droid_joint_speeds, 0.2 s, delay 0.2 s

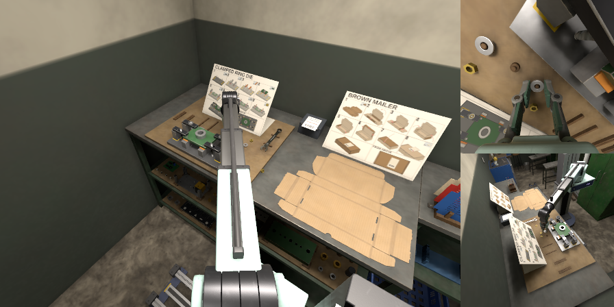R joints 54 88 174 172 0 -88 -8, 522 -652 37, 0 0 -100, 72 70 1, 25. Torso joints 658. Base. Camera 1 102 792, 41 -59 -70, -83 -56 0

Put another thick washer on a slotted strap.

[0.00, 0.10, -0.003, -0.003, 0.00, -0.10, -0.06, 0.84, 0.000, 0.000, 0.000, 0.00]
